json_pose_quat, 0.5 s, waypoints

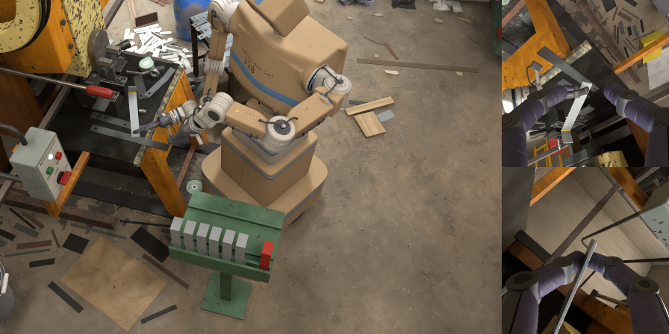R 513 -260 55, 95 -32 -7, 26 63 73, 0, tips 0 -7 145, 0 6 145. L 483 -31 202, 23 -50 -83, 96 0 27, 35, tips 0 26 146, 0 -25 147. Base. Camera 1111 885 1655, -42 -37 -83, -71 70 5
{"right": {"position": [0.513, -0.260, 0.055], "rotation": [0.663, 0.394, 0.615, 0.166], "gripper": 0.000, "thumb": [0.000, -0.007, 0.145], "index": [0.000, 0.006, 0.145]}, "left": {"position": [0.483, -0.031, 0.202], "rotation": [0.275, 0.703, 0.650, -0.090], "gripper": 0.035, "thumb": [0.000, 0.026, 0.146], "index": [0.000, -0.025, 0.147]}, "base": [0.000, 0.000, 0.000]}

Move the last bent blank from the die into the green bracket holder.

{"right": {"position": [0.525, -0.150, 0.071], "rotation": [0.610, 0.128, 0.751, 0.219], "thumb": [0.000, 0.022, 0.127], "index": [0.000, -0.031, 0.117]}, "left": {"position": [0.546, 0.062, 0.279], "rotation": [0.444, 0.784, 0.433, 0.014], "gripper": 0.036, "index": [0.000, -0.026, 0.147]}}
